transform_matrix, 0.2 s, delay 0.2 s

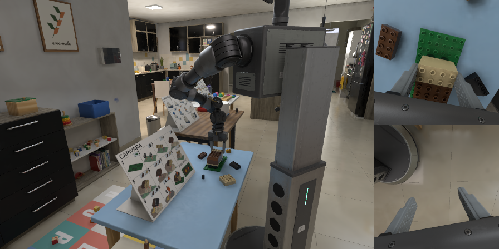R 240 -380 142, 0 0 -100, 78 -63 0, 74. L 333 114 70, 0 0 -100, -76 -65 0, 62. Base. Camera -670 796 619, 86 -41 -30, -44 -90 -3
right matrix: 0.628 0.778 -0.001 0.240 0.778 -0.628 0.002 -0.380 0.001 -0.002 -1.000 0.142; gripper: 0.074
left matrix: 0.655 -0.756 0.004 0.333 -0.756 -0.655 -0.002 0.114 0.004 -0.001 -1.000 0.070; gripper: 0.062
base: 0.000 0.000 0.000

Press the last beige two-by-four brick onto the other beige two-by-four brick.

right matrix: 0.628 0.778 0.000 0.241 0.778 -0.628 0.001 -0.380 0.001 -0.001 -1.000 0.142
left matrix: 0.655 -0.756 0.003 0.333 -0.756 -0.655 -0.002 0.114 0.003 -0.001 -1.000 0.069; gripper: 0.074
